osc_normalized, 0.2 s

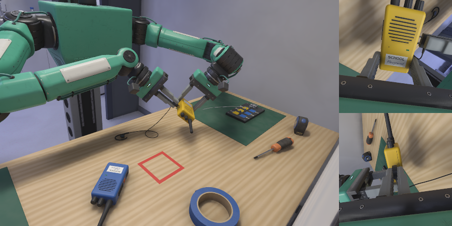R 551 57 977, 57 57 -59, -41 -42 -81, 8. L 556 125 955, -40 -40 -82, -57 -59 57, 57. Camera 998 -424 1273, -62 64 -46, 68 72 9

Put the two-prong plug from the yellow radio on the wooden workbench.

[-0.020, -0.019, 0.021, 0.000, 0.000, 0.000, 1.00, 0.000, 0.001, -0.002, 0.006, -0.002, 0.005, 0.14]
